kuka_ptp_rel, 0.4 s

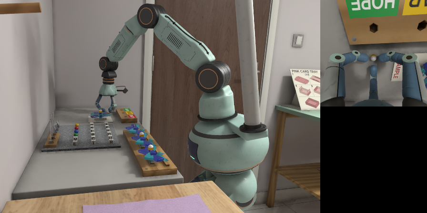R joints 39 36 92 10 44 -111, 399 -347 12, 1 0 -100, 43 91 0, 26, tips 0 -21 133, 18 10 133, -18 10 132. Torso joints 177. Base. Camera 333 1022 314, -15 -97 -19, -99 14 4

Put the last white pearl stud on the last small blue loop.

PTP_REL {A1 -0.19, A2 1.46, A3 0.12, A4 0.26, A5 -1.58, A6 -0.20}
GRIP(25.8)
